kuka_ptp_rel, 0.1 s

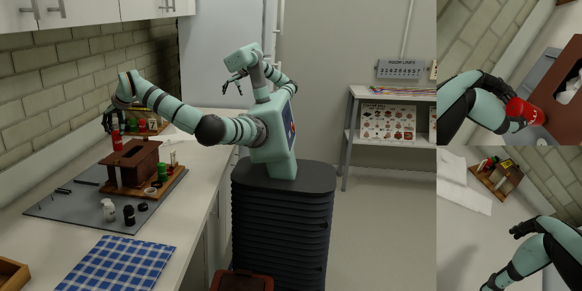R joints -30 83 88 133 137 -111 70, 326 -392 193, 0 0 -100, 100 0 0, 81, tips 13 -10 103, 18 89 104, 3 90 105. L joints 136 109 -97 92 132 -88 28, 509 458 248, 1 0 -100, -98 17 -1, 30, tips 13 -17 105, 20 -60 105, 5 -60 105. Torso joints 146. Base. Camera -150 1392 640, 28 -88 -38, -95 -30 -1

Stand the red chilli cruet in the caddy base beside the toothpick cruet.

L: PTP_REL {A1 0.34, A2 1.21, A3 1.29, A4 4.38, A5 0.76, A6 -0.61, A7 1.83}
L: GRIP(13.8)
L: SET_thumb({thumb_x 0.2, thumb_y -4.3, thumb_z -1.4})
L: SET_index({index_x -0.3, index_y 1.5, index_z -0.3})
L: SET_middle({middle_x -0.1, middle_y 1.8, middle_z -0.2})
